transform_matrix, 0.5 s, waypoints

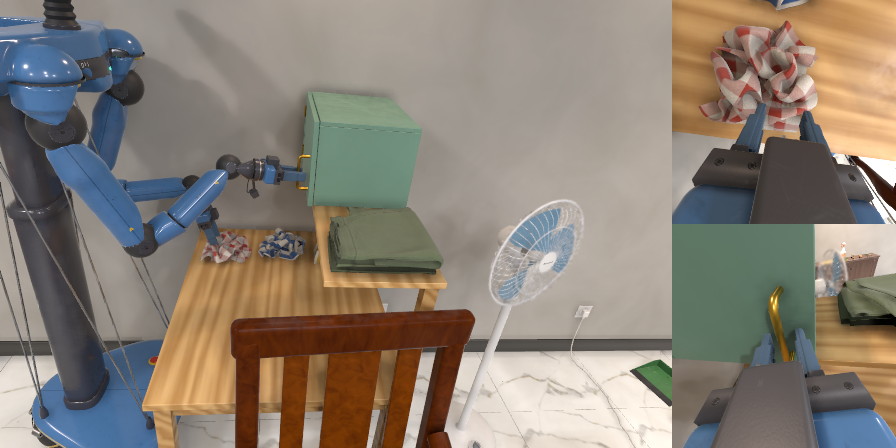R 633 65 429, 96 25 -14, 25 -97 0, 32. L 333 231 83, 31 0 -95, 1 -100 0, 50. Base. Camera 570 -1182 932, 14 87 -47, 99 -10 10
right matrix: 0.137 0.251 0.958 0.633 0.033 -0.968 0.249 0.065 0.990 -0.003 -0.141 0.429; gripper: 0.032
left matrix: 0.950 0.013 0.312 0.333 0.013 -1.000 0.002 0.231 0.312 0.002 -0.950 0.083; gripper: 0.050
base: 0.000 0.000 0.000

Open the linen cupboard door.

right matrix: 0.136 0.248 0.959 0.634 0.031 -0.969 0.246 0.066 0.990 -0.004 -0.139 0.430; gripper: 0.000
left matrix: 0.950 0.013 0.312 0.332 0.013 -1.000 0.002 0.231 0.312 0.002 -0.950 0.083
